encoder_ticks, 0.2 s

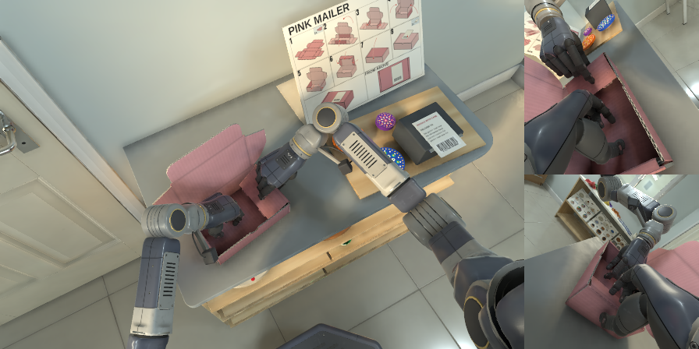R joints 26 48 -44 61 84 -89 -88, 530 -77 52, 8 30 -95, -20 94 28, 20, tips 14 23 124, 15 72 125, 6 43 73, -10 40 65, -22 39 58. L joints 28 46 -61 76 66 -75 -48, 510 51 16, 0 1 -100, -21 98 1, 19, tips 16 -20 124, 16 -65 124, 6 -43 73, -10 -41 64, -21 -39 58. Torso joints 550. Base. Camera 166 83 915, 43 -17 -89, -46 -88 -6
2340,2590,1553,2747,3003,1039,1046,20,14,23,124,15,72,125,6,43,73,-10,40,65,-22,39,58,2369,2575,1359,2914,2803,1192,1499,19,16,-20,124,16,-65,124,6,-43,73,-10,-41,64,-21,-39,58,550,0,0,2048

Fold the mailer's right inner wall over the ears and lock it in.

2337,2597,1544,2745,2986,1043,1049,2,15,28,123,15,65,124,6,43,71,-10,41,64,-21,39,57,2368,2565,1354,2898,2799,1202,1485,21,15,-21,124,15,-72,125,6,-44,72,-10,-41,64,-21,-39,58,549,0,0,2048
